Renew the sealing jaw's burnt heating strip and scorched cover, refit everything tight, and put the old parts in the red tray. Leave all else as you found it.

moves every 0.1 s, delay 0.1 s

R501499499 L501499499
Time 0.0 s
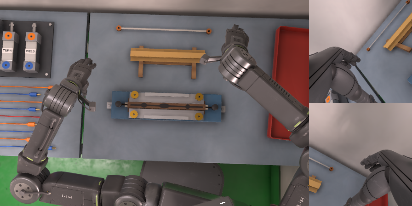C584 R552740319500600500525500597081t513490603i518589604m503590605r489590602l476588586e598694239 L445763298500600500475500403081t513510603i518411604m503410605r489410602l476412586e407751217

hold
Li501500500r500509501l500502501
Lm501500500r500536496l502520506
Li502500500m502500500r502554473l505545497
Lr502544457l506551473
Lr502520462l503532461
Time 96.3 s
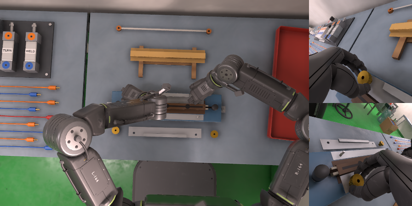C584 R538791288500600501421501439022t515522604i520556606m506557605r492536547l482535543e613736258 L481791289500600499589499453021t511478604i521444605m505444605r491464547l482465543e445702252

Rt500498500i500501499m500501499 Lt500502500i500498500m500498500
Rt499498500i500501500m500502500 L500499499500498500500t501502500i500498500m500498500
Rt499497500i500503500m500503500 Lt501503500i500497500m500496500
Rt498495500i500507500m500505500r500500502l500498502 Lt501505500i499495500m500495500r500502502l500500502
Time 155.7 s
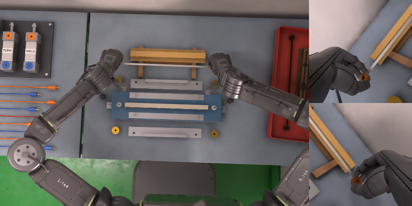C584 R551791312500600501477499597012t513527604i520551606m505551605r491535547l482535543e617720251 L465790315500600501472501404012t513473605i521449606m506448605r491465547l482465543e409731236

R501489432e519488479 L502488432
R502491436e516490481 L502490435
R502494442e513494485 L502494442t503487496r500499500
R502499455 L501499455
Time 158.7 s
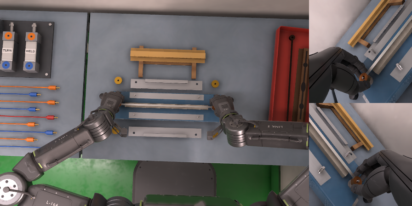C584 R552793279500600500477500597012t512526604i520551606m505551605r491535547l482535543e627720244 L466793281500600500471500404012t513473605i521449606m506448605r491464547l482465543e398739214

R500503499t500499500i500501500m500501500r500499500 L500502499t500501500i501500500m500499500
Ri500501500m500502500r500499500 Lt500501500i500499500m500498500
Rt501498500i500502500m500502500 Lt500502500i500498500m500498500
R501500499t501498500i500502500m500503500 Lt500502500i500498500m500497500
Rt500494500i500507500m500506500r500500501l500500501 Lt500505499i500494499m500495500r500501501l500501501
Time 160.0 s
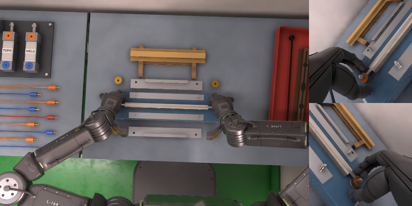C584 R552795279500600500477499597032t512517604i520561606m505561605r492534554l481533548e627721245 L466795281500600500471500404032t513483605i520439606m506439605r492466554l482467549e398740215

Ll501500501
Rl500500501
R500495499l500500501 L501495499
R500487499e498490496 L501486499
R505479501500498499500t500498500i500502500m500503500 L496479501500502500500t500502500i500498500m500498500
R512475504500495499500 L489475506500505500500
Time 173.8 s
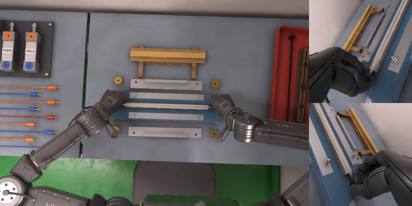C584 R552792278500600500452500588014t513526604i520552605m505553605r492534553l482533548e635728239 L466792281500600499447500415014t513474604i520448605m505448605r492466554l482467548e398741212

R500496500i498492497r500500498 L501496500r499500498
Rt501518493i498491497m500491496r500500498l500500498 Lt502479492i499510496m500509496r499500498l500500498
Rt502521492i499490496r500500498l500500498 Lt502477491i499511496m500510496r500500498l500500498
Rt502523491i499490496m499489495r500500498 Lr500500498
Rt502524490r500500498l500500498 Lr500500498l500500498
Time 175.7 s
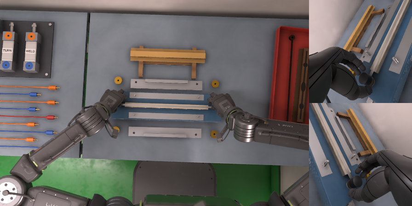C584 R552791279500600500452500588031t513517605i520560605m505561605r492534552l482534548e635728239 L466791281500600500447500415030t513482604i520439605m505440605r492466554l482466547e398741212

R498480505500501500500t500498500r500500502e494486500 L504479504500499500500l500500501
R495482512500502500500r500500502l501499501 L507481512500498500500l501501503e506487516
R489490527500504500500 L513490526500496500500
R484499540500506500500 L520499539500494500500l500500501
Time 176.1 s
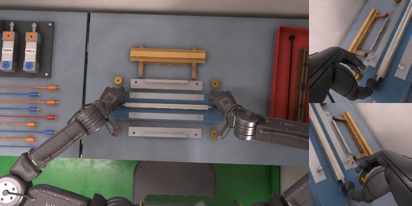C584 R551785281500600500454500589034t512516605i520563605m505563605r492534555l482533549e634724239 L467785284500600499448500414035t512484604i520437605m505437605r492466555l482467549e398739214

R479507551500508500500 L525507549501492500500
R477510556501509500500e460503535 L528511555501491500500
R476513558501509500500e458506534 L529513556501491500500l500500501
R476514558501509500500e457509532 L529514556501491500500
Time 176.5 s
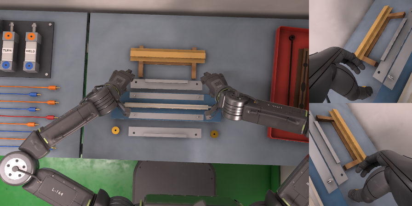C584 R544787298500600499461501592035t512516605i520563605m505563605r492534555l482533550e624724248 L475787300500600499456499410035t512484604i520437605m505437605r492466555l482467549e405733229

R476516558501509500500e456513530 L529515556501491500500
R477516557501509500500e454515528 L529515555501491500500
R479515552501508501500e456516524 L527514551502491500500
R482512545502507501500 L523512543502492500500
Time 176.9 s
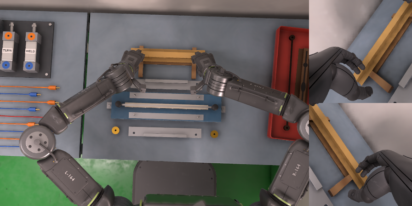C584 R537792317500600499471501596035t512516605i520563605m505563605r492534555l482533550e609727258 L484792318500600499465499406035t512484604i520437605m505437605r492466555l482467550e418731247

R487509532502505500500 L517509531
R492505519502504500500 L511506519501497500500
R496502509
hold
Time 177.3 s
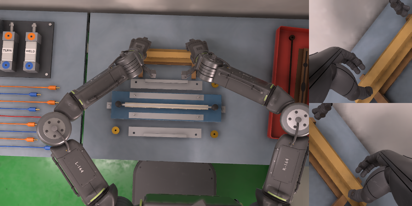C584 R532795327500600500476500597035t512516605i520563605m505563605r492534555l482533550e599731263 L489796329500600499471499404035t512484604i520437605m505437605r492466555l482467550e428733255

hold
hold
hold
R501508499 L501507500
R502516500 L501515500e505505504
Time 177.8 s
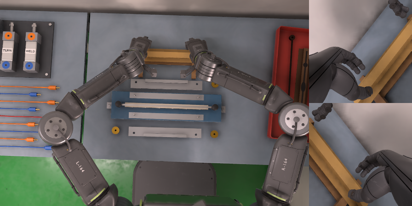C584 R532796328500600500477500597035t512516605i520563605m505563605r492534555l482533550e598731263 L489796329500600500471500404035t512484604i520437605m505437605r492466555l482467550e429733256

R502519500 L501518500
R502516500 L501515500
R501509499 L501509499
R501504498500500500500
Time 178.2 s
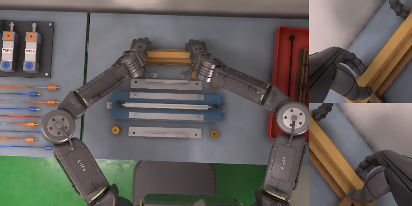C584 R532801328500600500477500597035t512516605i520563605m505563605r492534555l482533550e598734264 L489801330500600500471500404035t512484604i520437605m505437605r492466555l482467550e430735257

L501501498
Rt500504500i500497500m500497500 Lt500497500i500502500m500502500
Rt500506500i500495500m500495500 Lt500495500i500505500m500505500
Rt500506500m500495500
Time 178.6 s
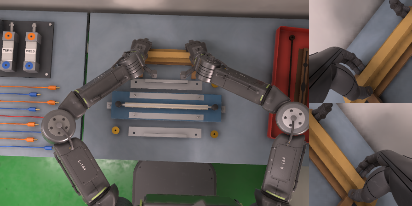C584 R532802328500600500477500597032t512517605i520561605m505561605r492534555l482533550e598735264 L489802330500600500471500404033t512483604i520438605m505438605r492466555l482467550e430736257

Rt500506500i500495500m500495500 Lt500496500i500505500m500505500
R500500500t500506500i500495500m500495500 Lt500496500i500505500m500505500
Rt500506500i499495500m500495500 Lt500496500i500505500m500505500
Rt500504500i499500500m500495500 Lt500499500i500505500m500505500
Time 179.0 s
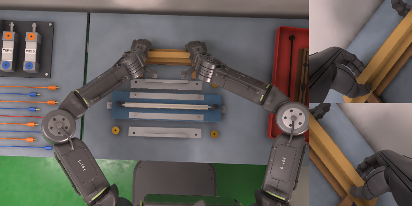C584 R532802328500600500477500597021t512522605i521557606m505555605r492534555l482533550e598735264 L489802330500600500471500404022t513478604i520444605m505444605r492466555l482467550e430736257

Rt500501499m500495500 Lt500501500i500499500m501505500
Rt500504499i500498500m500499500 Lm501505500
Rt501509498i500495499m500498499 Lm500505500
Rt501514497i500493499m500496498r500500498l500500498 Lt500494499i500504499m500501499l501500499
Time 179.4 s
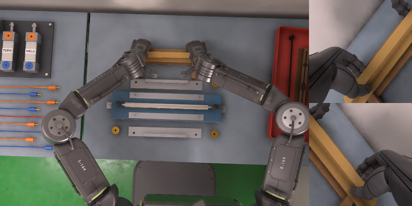C584 R532802328500600500477500597020t512522605i520556606m505552606r492534555l482533550e597735264 L489802330500600500471500404021t513480605i520443606m506449606r492466555l482467550e430736257

Rt502517496i499493498m500494497 Lt501488497i499507498m499502498r500500498l501500498
Rt501516496r500500497 Lt501485496i499508498m500503497
Ri499492498l501500498 Lm500505498r500500497l500500498
Rr500500498 Lt500488497m500505498l500500498
Rr500500498l501500498 Lr500500498
Lr500500498l501500498
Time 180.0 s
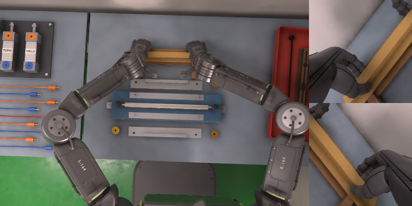C584 R532802328500600500477500597017t513524605i520556606m506552605r492533552l483533547e597735264 L489802330500600500471500404018t513478604i520445605m506449605r492466552l482467547e430736257

Rr499500498l500500498
Lr500500498l500500498
R500498499r500500498 L501497499
R501494499 L501493499r500500498l500500498
R500487495 L500486495
R500480488 L500480488
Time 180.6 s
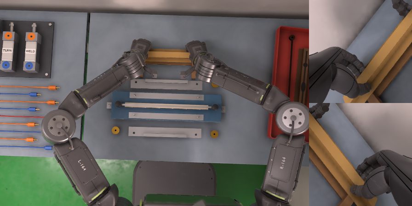C584 R532801328500600500477500597017t513524605i520556606m506552605r492533549l483533544e597735264 L489801330500600500471500404018t513478604i520446605m505449605r492466549l482467545e430735257

R499475475e510481494 L499476476r499499499l500499499
R499475461e515478491 L499475461
R498475449e517477489 L498476449
R498476442e517478488 L498476442
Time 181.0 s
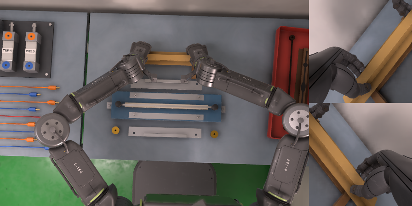C584 R532795322500600500477500597017t513524605i520556606m506552605r492533549l483533544e601729262 L489795324500600500471500404018t513478604i520446605m505449605r491466548l482466543e426732254

R498479438499500500500e516480488 L498479439500500500500r500499499l500499500
R498483437e514483489 L498484437
R497489436e510486491 L498490436
R497494436e507489493 L498495436
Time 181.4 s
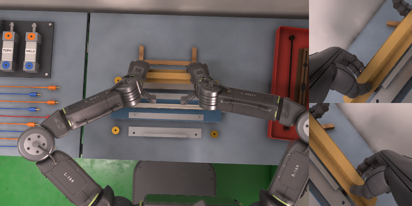C584 R531788303500600501477499597017t513524605i520556606m506552605r492533549l483533544e607722258 L488788305500600501471501404018t513478604i520446605m505449605r491465547l482465543e417729245

R498500441e503493496 L498500441499501500500
R498507451 L498508451
R499512465 L499512466
R500513480 L500514481
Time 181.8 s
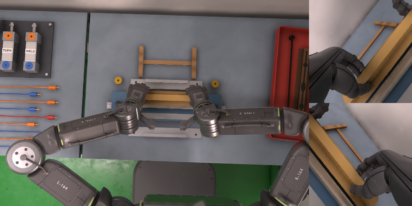C584 R531787284500600501477499597017t513524605i520556606m506552605r492533549l483533544e609720256 L488787286500600501471501404018t513478604i520446605m505449605r491465547l482465543e410730237

R500510491 L500511491
L501506496
R500502498
hold
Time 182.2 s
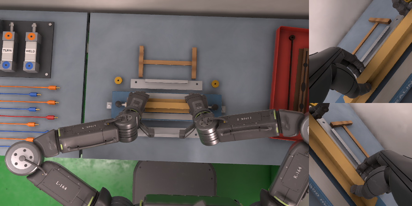C584 R531791279500600500477500597017t513524605i520556606m506552605r492533549l483533544e608721257 L487791281500600500471501404018t513478604i520446605m505449605r491465547l482465543e409732236

hold
hold
R501504499 L501504499
R501508499 L501508499
R501508499 L501508499
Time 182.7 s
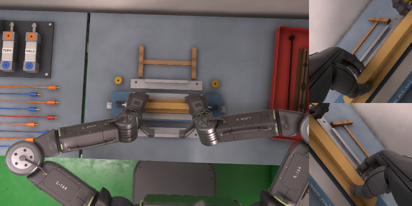C584 R531791279500600500477500597017t513524605i520556606m506552605r492533549l483533544e608722257 L488792281500600500471500404018t513478604i520446605m505449605r491465547l482465543e409732236

hold
hold
hold
hold
R500504499 L501503499
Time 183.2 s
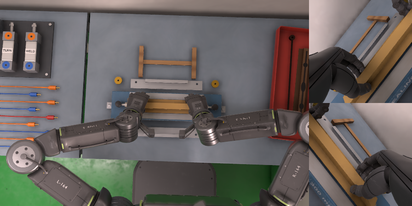C584 R531793279500600500477500597017t513524605i520556606m506552605r492533549l483533544e608723258 L488794281500600500471500404018t513478604i520446605m505449605r491465547l482465543e410733237

R500507499t500511497i499494498m500496498r500501499l500501500 L501507499t500491498i500505499m500503499r500499500
Rt500504499i500498499m500499499l500501500 Lt500497500i500502500m500501500
Rt500499500i500501500m500501500r500499500l500499500 Lt500501500i500499500m500499500r500501500
Rt500499500i500501500m500501500r500499501l500499500 Lt500501500i500499500m500499500r500501500
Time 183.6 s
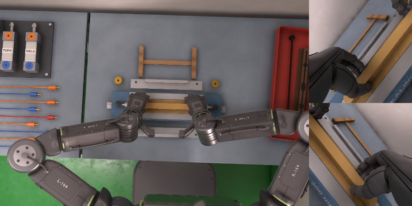C584 R531795279500600500477500597019t513523605i520556606m506553605r492534548l482533544e607724258 L488795281500600500471500404019t513479605i520445605m506449605r492464547l482465543e410734237

Rt500499500i500502500m500502500 Lt500501500i500498500m500498500
Rt500498500i500503500m500503500 Lt500502500i500497500m500497500
Rt500494500i500505500m500506500r500500501l500500501 Lt500503500i500497500m500497500
Rt500496499i500503500r500500503 Lt500504500i500498500
Rt500498499i500500499l500501503
